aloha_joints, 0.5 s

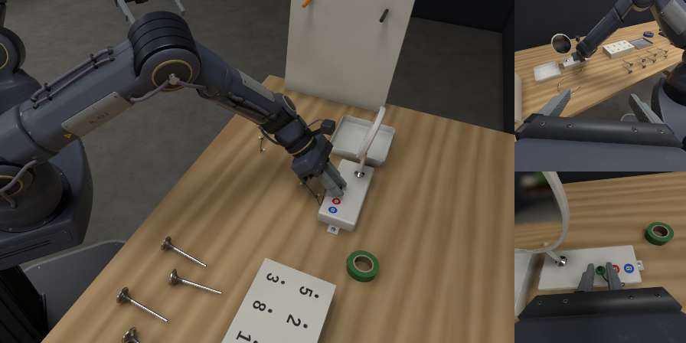R joints 2 59 -2 74 89 -45 111, 684 -342 48, 47 -56 -68, -76 -65 0, 22. L joints -3 8 -8 108 45 64 69, 427 108 309, 17 -84 -52, -99 -16 -6, 110. Torso joints 498. Camera 238 -822 685, 32 65 -69, 90 -43 2
[-0.049, 0.143, -0.143, 1.880, 0.781, 1.124, 1.211, 1.00, 0.040, 1.029, -0.039, 1.295, 1.557, -0.790, 1.934, 0.20, 0.498]

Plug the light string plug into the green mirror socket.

[-0.049, 0.142, -0.143, 1.882, 0.781, 1.124, 1.210, 1.00, 0.015, 0.988, -0.033, 1.348, 1.563, -0.813, 1.948, 0.20, 0.499]
